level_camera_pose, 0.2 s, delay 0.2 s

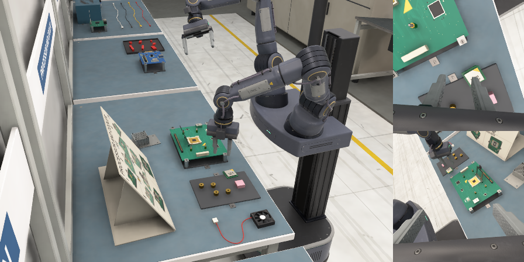R 13 563 1627, 12 65 -75, -94 32 12, 110. L 98 816 1202, 0 100 0, 96 0 -27, 41. Base. Camera 908, 0 52 86, 100 0 0
R503641657512565425406532512110 L525704551500600500596500473041 B500500500

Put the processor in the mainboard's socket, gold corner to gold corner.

L529705546500600500600500500041
